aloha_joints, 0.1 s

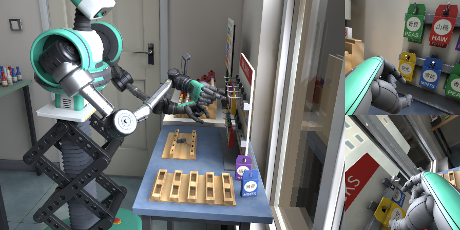R joints 43 2 -54 95 -49 -103 150, 584 -44 255, 97 1 -25, 1 -100 -1, 41, tips 15 8 125, 15 85 126, 6 43 71, -10 40 61, -22 40 56. L joints 9 45 -43 115 -50 -53 139, 518 171 81, 76 -38 -53, -62 -66 -43, 13, tips 15 -27 124, 15 -66 125, 6 -43 74, -10 -40 66, -21 -39 60. Torso joints 255. Base. Camera 528 -1213 583, -11 94 -33, 99 11 0
[0.151, 0.783, -0.746, 2.009, -0.867, -0.920, 2.421, 0.13, 0.015, -0.027, 0.124, 0.015, -0.066, 0.125, 0.006, -0.043, 0.074, -0.010, -0.040, 0.066, -0.021, -0.039, 0.060, 0.752, 0.040, -0.946, 1.665, -0.860, -1.799, 2.617, 0.43, 0.015, 0.008, 0.125, 0.015, 0.085, 0.126, 0.006, 0.043, 0.071, -0.010, 0.040, 0.061, -0.022, 0.040, 0.056, 0.255, 0.000, 0.000, 0.000]

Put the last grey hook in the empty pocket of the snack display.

[0.205, 0.919, -0.791, 2.074, -0.722, -0.792, 2.238, 0.15, 0.014, -0.026, 0.124, 0.015, -0.067, 0.125, 0.006, -0.043, 0.074, -0.010, -0.040, 0.066, -0.021, -0.039, 0.060, 0.734, 0.104, -0.923, 1.778, -0.848, -1.821, 2.565, 0.43, 0.015, 0.008, 0.124, 0.015, 0.086, 0.126, 0.006, 0.044, 0.074, -0.010, 0.040, 0.065, -0.022, 0.040, 0.058, 0.255, 0.000, 0.000, 0.000]
